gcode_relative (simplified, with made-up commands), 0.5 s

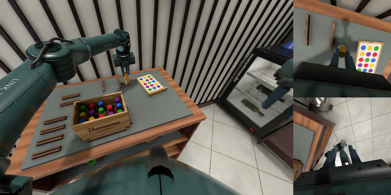R 335 -335 234, 0 0 -100, -43 -90 0, 40. L 673 182 100, 16 7 -98, 42 -91 0, 18. Base. Head 5 45. Camera 110 7 467, 70 6 -71, 9 -100 0

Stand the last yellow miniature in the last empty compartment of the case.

T2 G91 G1 X-11.4 Y0.5 Z56.5 A0.0 B0.0 C0.0 S0.0
